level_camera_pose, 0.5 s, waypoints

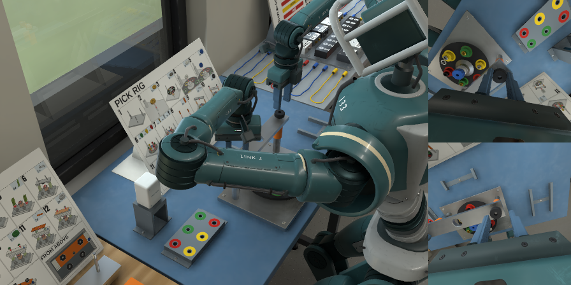R 185 788 1154, 0 100 0, 63 0 78, 41. L 50 822 949, 0 100 0, -100 0 0, 28. Base. Camera 1780, -1 63 78, 100 1 0
R546697538500600500563500578041 L512705487500600500400500500028 B500500500

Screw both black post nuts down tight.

R554696547500600500500500600041 L513705487500600500400500501015
